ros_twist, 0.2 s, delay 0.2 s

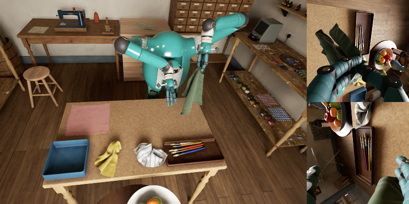R 488 -62 239, 76 8 -64, -65 1 -76, 126, tips 0 -75 146, 12 73 147, -12 74 147. L 432 93 440, 47 -10 -88, 88 0 47, 0, tips 0 4 145, 12 -2 146, -12 -3 148. Base. Camera 1262 -337 1000, -71 14 -69, 13 99 7

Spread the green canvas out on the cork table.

right_twist: {linear: {x: 0.000, y: 0.000, z: 0.000}, angular: {x: 0.00, y: 0.00, z: 0.00}}
right_gripper: {position: 0.126}
right_thumb: {thumb_x: 0.000, thumb_y: 0.000, thumb_z: 0.000}
right_index: {index_x: 0.000, index_y: 0.000, index_z: 0.000}
right_middle: {middle_x: 0.000, middle_y: 0.000, middle_z: 0.000}
left_twist: {linear: {x: 0.000, y: 0.000, z: 0.000}, angular: {x: 0.00, y: 0.00, z: 0.00}}
left_gripper: {position: 0.000}
left_thumb: {thumb_x: 0.000, thumb_y: 0.000, thumb_z: 0.000}
left_index: {index_x: 0.000, index_y: 0.000, index_z: 0.000}
left_middle: {middle_x: 0.000, middle_y: 0.000, middle_z: 0.000}
cmd_vel: {linear: {x: 0.000, y: 0.000}, angular: {z: 0.00}}
